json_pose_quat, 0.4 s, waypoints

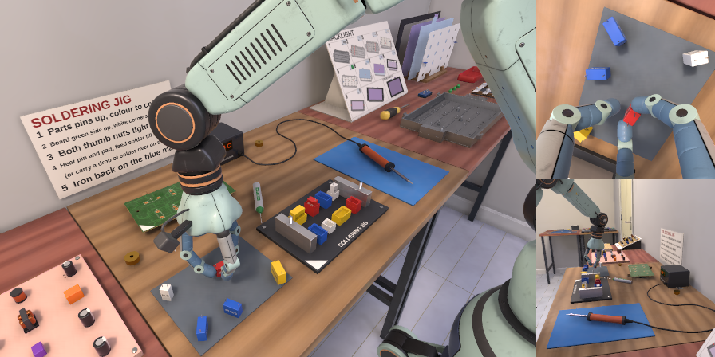R 367 283 867, -17 5 -98, 95 -24 -18, 18, tips 0 -15 145, 15 7 146, -17 9 146. Base. Camera 81 491 1269, 55 -62 -56, -76 -65 -2
{"arm": {"position": [0.367, 0.283, 0.867], "rotation": [0.070, -0.787, -0.611, 0.053], "gripper": 0.018, "thumb": [0.000, -0.015, 0.145], "index": [0.015, 0.007, 0.146], "middle": [-0.017, 0.009, 0.146]}, "base": [0.000, 0.000, 0.000]}

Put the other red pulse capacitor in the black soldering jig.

{"arm": {"position": [0.359, 0.250, 0.907], "rotation": [0.076, -0.855, -0.511, 0.047], "gripper": 0.015, "index": [0.013, 0.007, 0.145], "middle": [-0.015, 0.008, 0.145]}}
